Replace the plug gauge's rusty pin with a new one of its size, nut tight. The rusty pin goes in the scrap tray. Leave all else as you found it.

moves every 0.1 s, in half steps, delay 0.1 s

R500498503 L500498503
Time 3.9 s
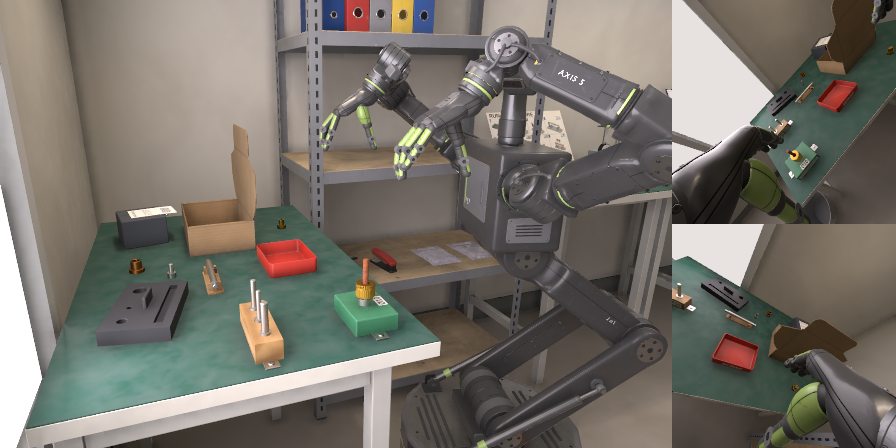C517 R511538539500600500400500497096t515488623i521606624m504606625r487607622l472604602e545509614 L544539456501600500600499503096t515512623i521394624m504394625r487393622l472396602e628524424

R500494503 L500492503
R500480503e500482497 L500478503e500482500
R501462502e500464497 L501462502e500466500
R501450502e500454497 L501452502e500456500
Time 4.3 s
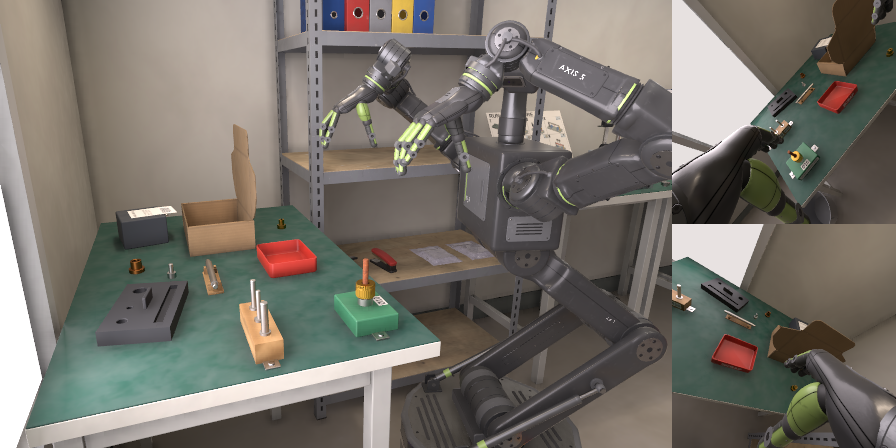C517 R511535539500600500400500497096t515488623i521606624m504606625r487607622l472604602e545507614 L544536456501600500600499503096t515512623i521394624m504394625r487393622l472396602e628522424

R500450503e500454497 L500450503e500454500
R500452503e500454497 L500450503e498454501
R500458503e499458498 L500456503e499460498
R500472503e497462500 L500470503e499470496
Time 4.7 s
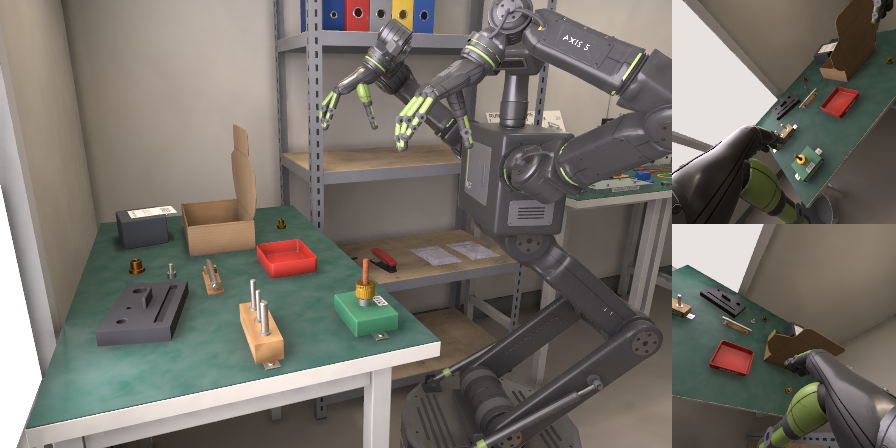C517 R511524539500600500400500497096t515488623i521606624m504606625r487607622l472604602e545498614 L544526456501600500600499503096t515512623i521394624m504394625r487393622l472396602e628512424

R500488503
hold
R501500502
hold
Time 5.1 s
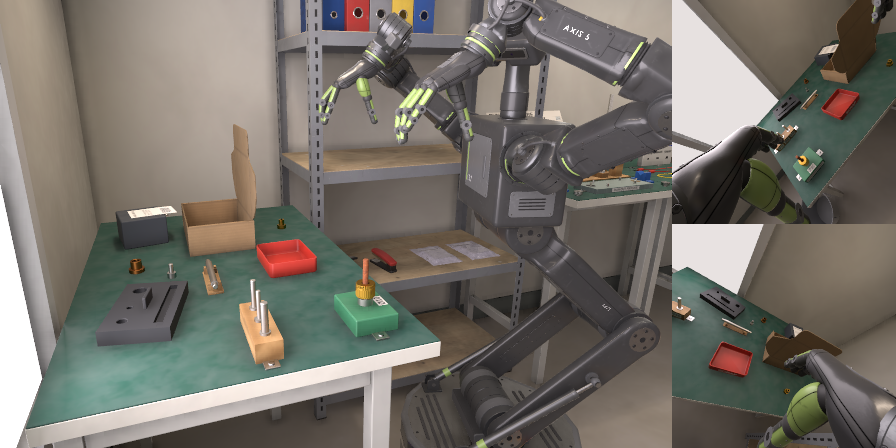C517 R511522539500600500400500497096t515488623i521606624m504606625r487607622l472604602e545493614 L544524456501600500600499503096t515512623i521394624m504394625r487393622l472396602e628508423

L501496502
B500501500
B501505501
B502513502
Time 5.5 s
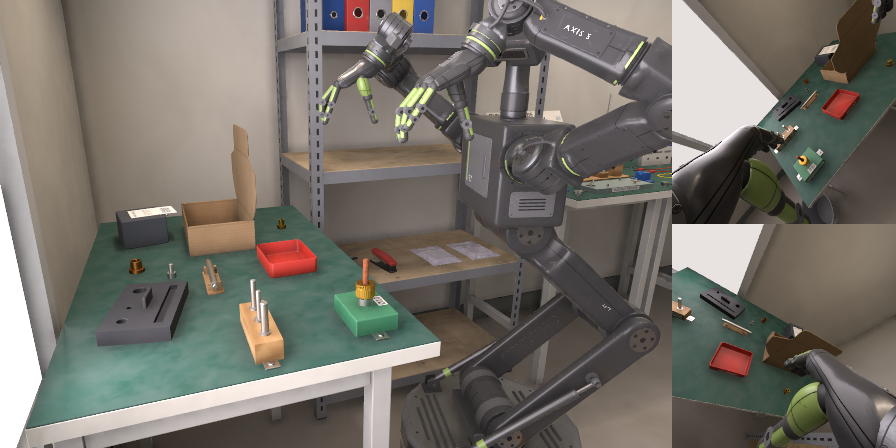C517 R511522539500600500400500497096t515488623i521606624m504606625r487607622l472604602e545493614 L544523456501600500600499503096t515512623i521394624m504394625r487393622l472396602e628508423

B502522503
B503530504
B504537505
B505543506
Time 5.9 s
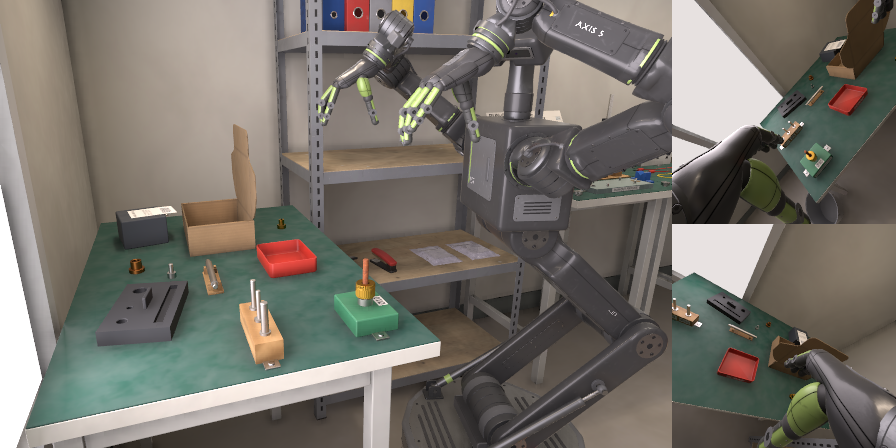C517 R510522528500600500400500496096t515488623i521606624m504606625r487607622l472604602e544493605 L544523445500600500600500504096t515512623i521394624m504394625r487393622l472396602e628508415

B506549507
B506553508
B506557509
B506560509
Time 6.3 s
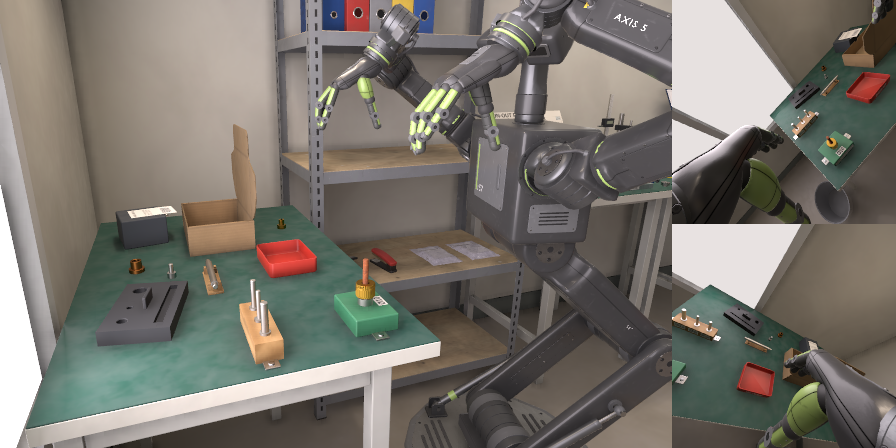C517 R509522504500600500400500494096t515488623i521606624m504606625r487607622l472604602e541493583 L545523422501600500600499506096t515512623i521394624m504394625r487393622l472396602e629508395

B507561509
B507561508
B507560508
B506558508
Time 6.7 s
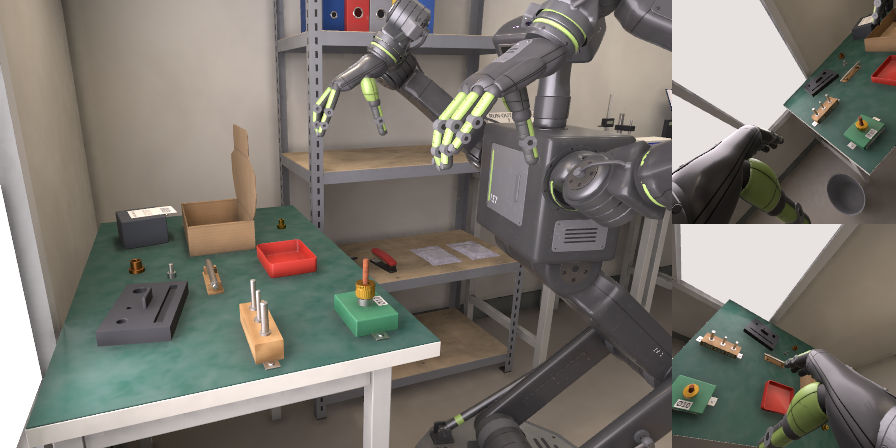C517 R508522474500600500400500491096t515488623i521606624m504606625r487607622l472604602e538493555 L546523393500600500600499509096t515512623i521394624m504394625r487393622l472396602e632508369

B506555508
B505550508
B505545507
B505539506
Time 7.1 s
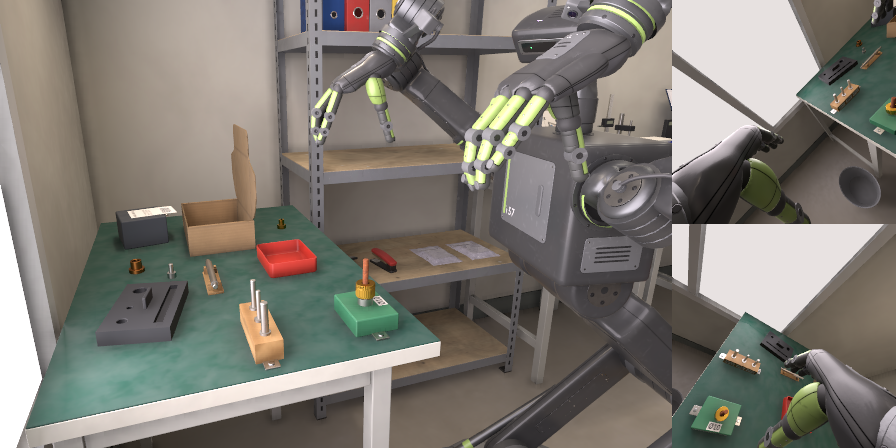C517 R509522446500600500401500489096t515488623i521606624m504606625r487607622l472604602e536493524 L549524366501600500599499512096t515512623i521394624m504394625r487393622l472396602e635508341

B504533504
B503525503
B502517502
B501508502
